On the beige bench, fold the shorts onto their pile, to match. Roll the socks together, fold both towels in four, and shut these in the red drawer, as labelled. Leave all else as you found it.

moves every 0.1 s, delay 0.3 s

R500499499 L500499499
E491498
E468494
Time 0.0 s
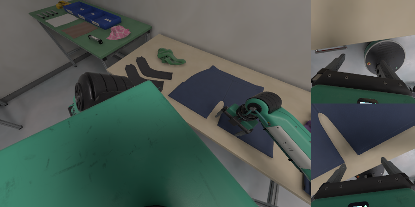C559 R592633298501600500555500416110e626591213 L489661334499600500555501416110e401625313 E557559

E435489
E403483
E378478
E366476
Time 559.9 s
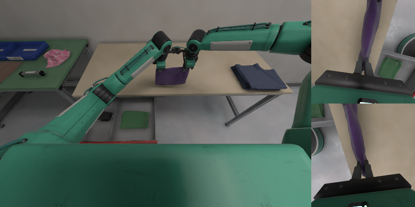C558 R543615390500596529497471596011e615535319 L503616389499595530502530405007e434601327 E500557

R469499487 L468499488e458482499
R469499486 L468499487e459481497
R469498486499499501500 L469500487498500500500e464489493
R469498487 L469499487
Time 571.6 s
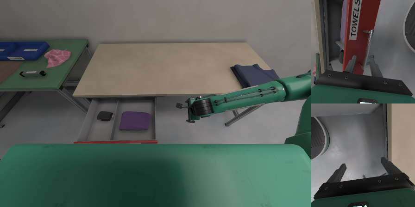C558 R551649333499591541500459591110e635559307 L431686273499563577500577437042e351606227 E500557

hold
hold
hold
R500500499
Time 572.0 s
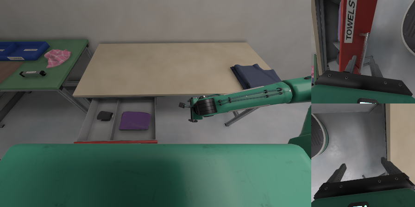C558 R554648333499591542499458591110e637558304 L433688272500564577500577436042e353609227 E500557

L499500499
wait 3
L500502503500500500497
L500506507500500500495
L501509510
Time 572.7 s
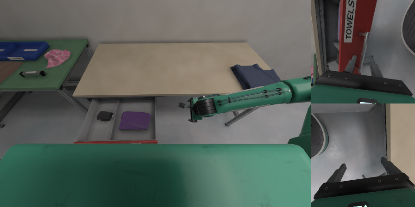C558 R554648333499591542500458591110e637558304 L433688272500564577500577436042e352609227 E500557

L501510513
L500511514
L500511513
L500509510
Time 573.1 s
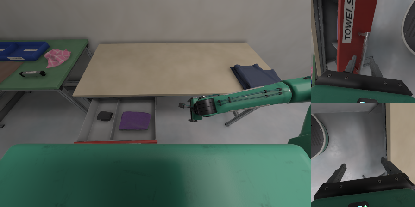C558 R554648333499591542500458591110e637558304 L433691275500564577500577436042e353610228 E500557

L500505507
L500502503
hold
hold
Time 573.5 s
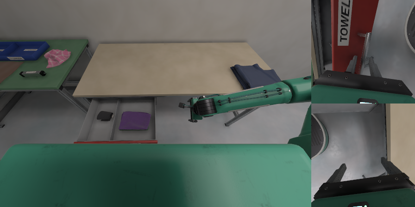C558 R554648333499591542500458591110e637558304 L433696281500564577500577436037e355613229 E500557

L500499499500500500463
hold
L500500499
hold
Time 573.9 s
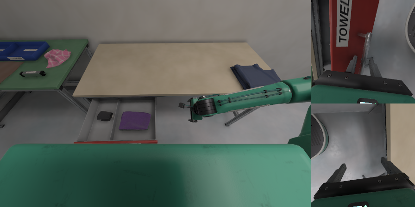C558 R554648333499591542500458591110e637558304 L433696282500564577500577436037e355613230 E500557

hold
hold
L500500501499499499518
L500500506
L500500513500500500507
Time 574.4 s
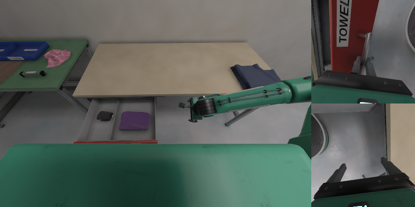C558 R554648333499591542500458591110e637558304 L433696282500564577500577436016e355613230 E500557

L499500517
L499500520
L499500522
L499500521500500500497
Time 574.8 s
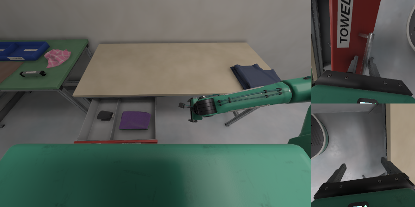C558 R554648333499591542500458591110e637558304 L433697285499565576500576435031e355613231 E500557

L499500521
L500499521
L500499521
L500499521500500499496
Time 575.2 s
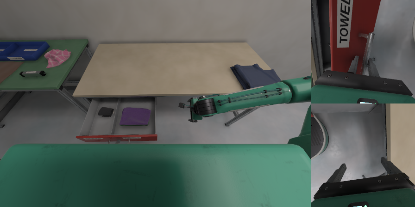C558 R554648333499591542500458591110e637558304 L433697294499565576500576435029e355614234 E500557

L500499520
L499499520501500500497
L499499520
L499498521
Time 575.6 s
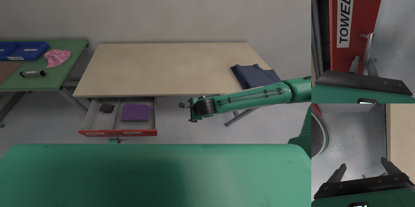C558 R554648333499591542500458591110e637558304 L432697304500565576500576435025e356615238 E500557

L499498521
L499498521500500500496
L499498520
L499497520501500500497
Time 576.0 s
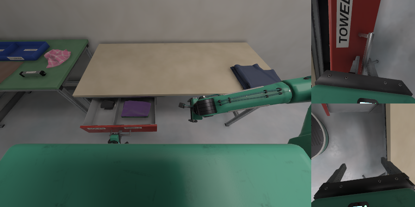C558 R554648333499591542500458591110e637558304 L432697312500565576500576435023e357616241 E500557

L500497521
L500497521500500500497
L500497520
L500497520500500500496
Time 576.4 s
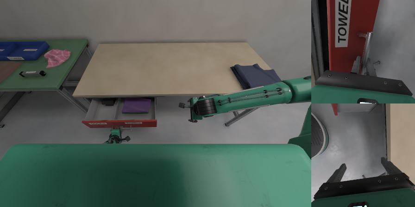C558 R554648333499591542500458591110e637558304 L432697321500565576500576435018e358618245 E500557

L500497520
L500497519501500500493
L500497519
L500497520500500500492
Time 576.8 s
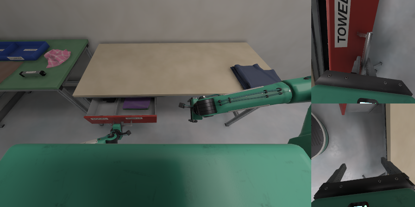C558 R554648333499591542500458591110e637558304 L432698330499565576500576435017e360619249 E500557

L499497520
L499497519
L500497519
L500497520
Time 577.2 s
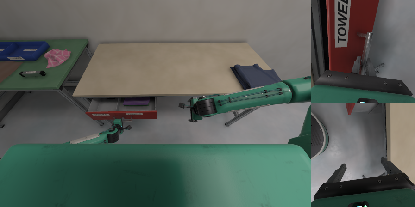C558 R554648333499591542500458591110e637558304 L432698340499565576500576435017e362620253 E500557

L500497519
L499497519
L499497519501500500500
L499498520
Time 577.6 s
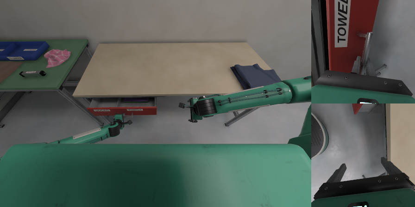C558 R554648333499591542500458591110e637558304 L431698348499565576500576435017e364621258 E500557

L499498519
L500498516
L500498512
L500498507
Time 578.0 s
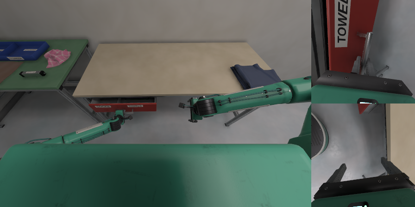C558 R554648333499591542500458591110e637558304 L431698358499565576500576435017e366622263 E500557

hold
L500498500
hold
hold
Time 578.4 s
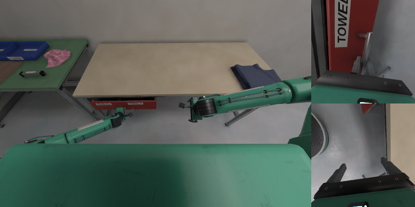C558 R554648333499591542500458591110e637558304 L431698362499565576500576435017e367623266 E500557

L500498501
L500498502
L500498504
L500498504
L500498504
L500498504
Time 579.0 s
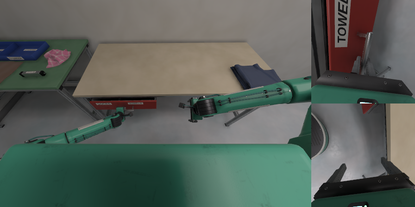C558 R554648333499591542500458591110e637558304 L431698363499565576500576435017e368623266 E500557

L500498504
L500498504
L500498504
L500498504
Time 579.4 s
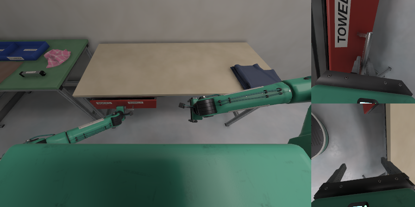C558 R554648333499591542500458591110e637558304 L431698365499565576500576435017e368623267 E500557

L500498504
L500498504
L500498504
L500498504
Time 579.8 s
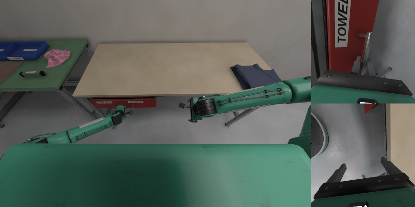C558 R554648333499591542500458591110e637558304 L431698367499565576500576435017e369623268 E500557

L500498504
L500498504
L500498506
L500499499
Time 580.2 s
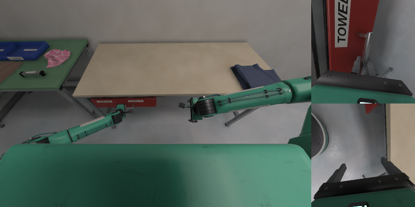C558 R554648333499591542500458591110e637558304 L431698368499565576500576435017e369623269 E500557

hold
hold
hold
hold
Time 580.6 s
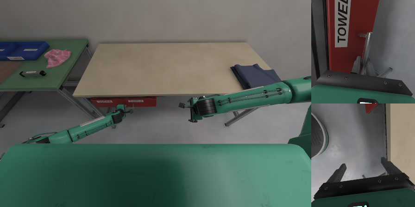C558 R554648333499591542500458591110e637558304 L431698368499565576500576435017e370623269 E500557

L500499500500500500520
hold
hold
hold
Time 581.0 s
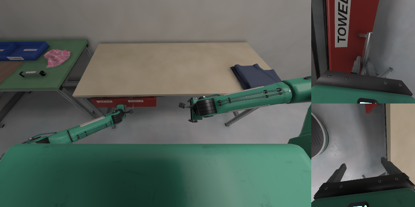C558 R554648333499591542500458591110e637558304 L431698368499565576500576435017e369623269 E500557

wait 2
L500494495500500500476
L500489488500500500497
L500486480
L500481477501500500521
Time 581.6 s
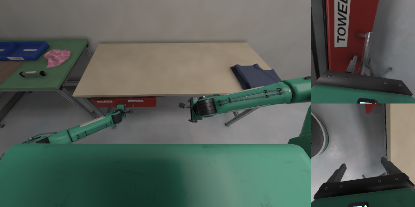C558 R554648333499591542500458591110e637558304 L431698368499565576500576435036e369623269 E500557

L500480476
L499480477501500500511
L499479477
L498479477501500500511
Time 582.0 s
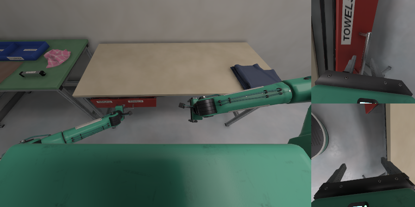C558 R554648333499591542500458591110e637558304 L431691361499565576500576435047e365620265 E500557

L498479478502500500500
L498479478502500500512
L498479477502500500500
L498480477502500500512
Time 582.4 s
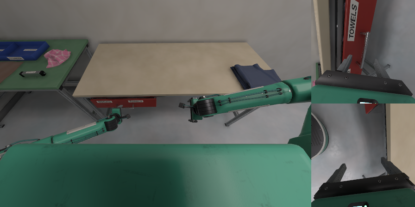C558 R554648333499591542500458591110e637558304 L430682351499564577500577436069e359616260 E500557

L498480476e488484492
L498481476500500500511
L498481476
L498483476500500500506
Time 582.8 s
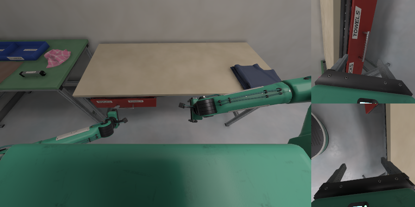C558 R554648333499591542500458591110e637558304 L430673342500561579500579439093e354610254 E500557

L498486481
L499490487
L500495493
hold
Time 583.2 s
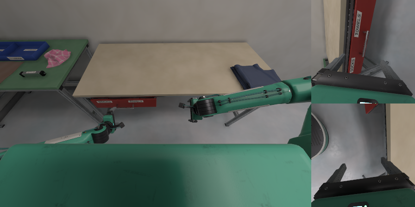C558 R554648333499591542500458591110e637558304 L429666331500562579500579438110e349603250 E500557

hold
L500503506500500500489
L500506512501500500469
L500509519
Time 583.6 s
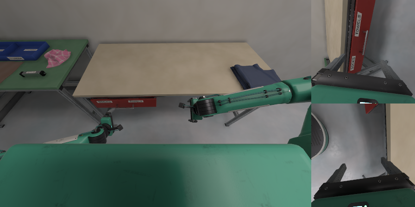C558 R554648333499591542500458591110e637558304 L428663328500561579500579439110e348601249 E500557

L501511524501500500474
L501512526
L501512525501500500480
L500512525502500500500
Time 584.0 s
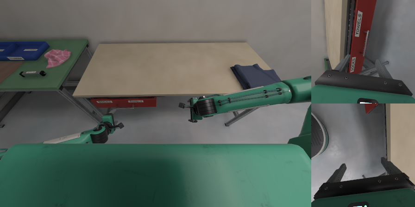C558 R554648333499591542500458591110e637558304 L428666333500561579500579439079e350604250 E500557

L500512524502500500487
L500511525
L500511526501500500490
L500511526e510509515
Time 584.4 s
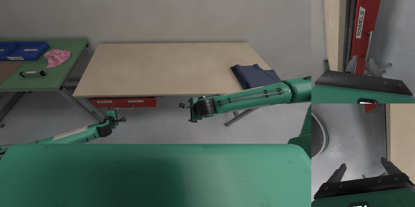C558 R554648333499591542500458591110e637558304 L428672345500559580501580441039e354610255 E500557

L500511525502500500492e510508515
L501511525
L500511524501500500495
L500508520501500500500
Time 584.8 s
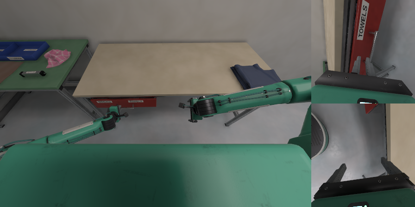C558 R554648333499591542500458591110e637558304 L428677357499558581500581442016e358614260 E500557

L500505513
L500501505
hold
L500499499
